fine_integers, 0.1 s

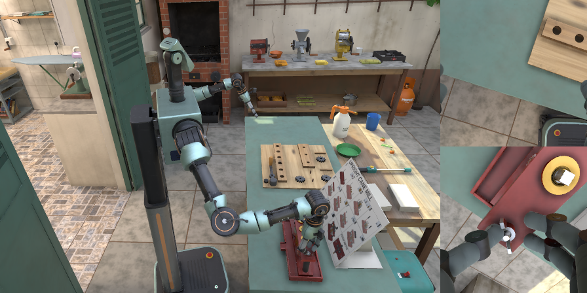R 459 -527 145, 0 0 -100, 89 45 0, 19, tips 0 -18 143, 12 18 145, -12 17 144. L 542 489 253, 44 0 -90, 0 -100 0, 126, tips 0 75 145, 12 -74 147, -12 -74 147. Base. Camera 9 -1210 1100, 15 83 -53, 98 -20 -4
45869,-52677,14496,16415,26778,-54,1858,0,-1820,14280,1152,1789,14452,-1151,1707,14414,54196,48860,25302,30581,9,7066,12610,0,7513,14545,1151,-7406,14654,-1152,-7406,14654,0,0,0

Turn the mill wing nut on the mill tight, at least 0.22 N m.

45610,-53543,14127,16421,26776,-15,0,0,101,13402,1152,437,13943,-1151,381,13963,54093,48810,25366,30593,3,7064,12610,0,7514,14544,1152,-7408,14653,-1151,-7408,14653,20,5,6
